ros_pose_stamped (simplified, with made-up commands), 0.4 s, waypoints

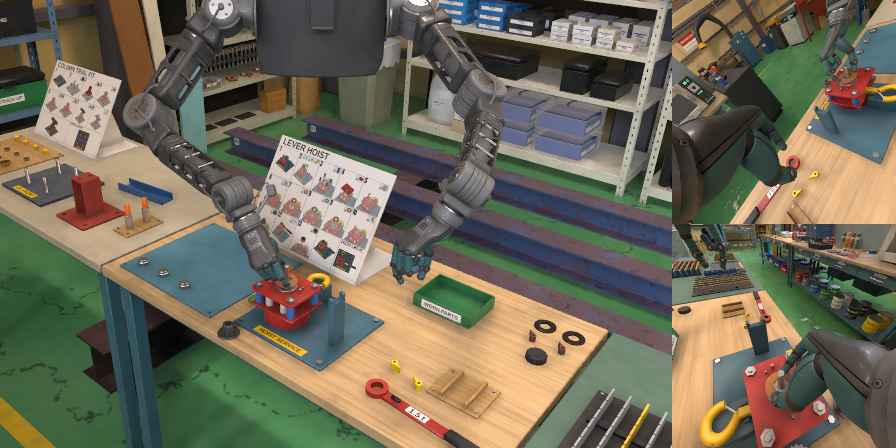R 504 -93 116, -18 47 -86, 98 12 -14, 20, tips 16 23 124, 15 72 125, 6 45 62, -10 43 56. L 667 165 215, -1 0 -100, -32 95 1, 17, tips 15 -25 125, 15 -70 125, 6 -43 74, -10 -40 66. Base. Camera 1833 -68 947, -88 6 -46, 6 100 2
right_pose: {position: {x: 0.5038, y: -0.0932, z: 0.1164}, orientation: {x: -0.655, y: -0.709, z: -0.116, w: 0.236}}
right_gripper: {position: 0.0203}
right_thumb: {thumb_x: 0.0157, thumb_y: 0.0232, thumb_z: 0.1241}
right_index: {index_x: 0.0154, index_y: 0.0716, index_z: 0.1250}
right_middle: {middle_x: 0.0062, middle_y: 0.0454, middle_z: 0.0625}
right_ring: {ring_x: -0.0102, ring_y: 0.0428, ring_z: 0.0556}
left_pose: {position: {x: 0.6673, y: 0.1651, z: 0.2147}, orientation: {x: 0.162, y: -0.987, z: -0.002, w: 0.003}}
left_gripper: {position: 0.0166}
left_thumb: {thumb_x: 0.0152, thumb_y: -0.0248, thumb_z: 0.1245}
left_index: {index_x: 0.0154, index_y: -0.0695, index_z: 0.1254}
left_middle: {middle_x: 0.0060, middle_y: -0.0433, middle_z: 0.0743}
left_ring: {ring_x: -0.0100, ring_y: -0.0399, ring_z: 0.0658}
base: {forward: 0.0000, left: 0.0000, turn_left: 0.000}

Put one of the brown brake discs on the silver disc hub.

right_pose: {position: {x: 0.5045, y: -0.0931, z: 0.1132}, orientation: {x: -0.653, y: -0.711, z: -0.127, w: 0.228}}
right_gripper: {position: 0.0045}
right_thumb: {thumb_x: 0.0159, thumb_y: 0.0316, thumb_z: 0.1222}
right_index: {index_x: 0.0164, index_y: 0.0629, index_z: 0.1231}
right_middle: {middle_x: 0.0062, middle_y: 0.0454, middle_z: 0.0624}
right_ring: {ring_x: -0.0102, ring_y: 0.0429, ring_z: 0.0555}
left_pose: {position: {x: 0.6669, y: 0.1648, z: 0.2147}, orientation: {x: 0.162, y: -0.987, z: -0.002, w: 0.003}}
left_thumb: {thumb_x: 0.0151, thumb_y: -0.0250, thumb_z: 0.1245}
left_index: {index_x: 0.0150, index_y: -0.0680, index_z: 0.1253}
left_middle: {middle_x: 0.0059, middle_y: -0.0435, middle_z: 0.0739}
left_ring: {ring_x: -0.0100, ring_y: -0.0400, ring_z: 0.0657}
base: {forward: -0.0001, left: 0.0000, turn_left: 0.000}
